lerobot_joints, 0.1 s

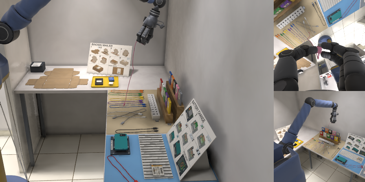R joints -2 135 -91 68 -6 86 -67, 50 -1074 553, -5 33 -94, -86 46 21, 8, tips 0 -16 158, 15 14 160, -15 15 160. Torso joints 850. Base. Camera -1654 -1014 1012, 91 -2 -42, -1 -100 3
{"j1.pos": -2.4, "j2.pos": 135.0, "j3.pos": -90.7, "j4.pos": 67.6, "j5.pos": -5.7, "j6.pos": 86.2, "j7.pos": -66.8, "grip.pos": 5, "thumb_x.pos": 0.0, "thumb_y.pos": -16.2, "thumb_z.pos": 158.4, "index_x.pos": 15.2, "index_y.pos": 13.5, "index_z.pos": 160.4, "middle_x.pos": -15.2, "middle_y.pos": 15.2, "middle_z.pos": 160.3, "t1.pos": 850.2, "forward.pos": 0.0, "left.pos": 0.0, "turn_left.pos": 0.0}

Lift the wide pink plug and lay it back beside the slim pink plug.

{"j1.pos": -2.3, "j2.pos": 133.1, "j3.pos": -94.0, "j4.pos": 64.1, "j5.pos": 1.6, "j6.pos": 84.2, "j7.pos": -75.4, "grip.pos": 0, "thumb_x.pos": 0.0, "thumb_y.pos": -8.3, "thumb_z.pos": 153.4, "index_x.pos": 15.2, "index_y.pos": 9.5, "index_z.pos": 158.4, "middle_x.pos": -15.2, "middle_y.pos": 8.1, "middle_z.pos": 157.1, "t1.pos": 850.3, "forward.pos": -0.1, "left.pos": -0.1, "turn_left.pos": 0.0}
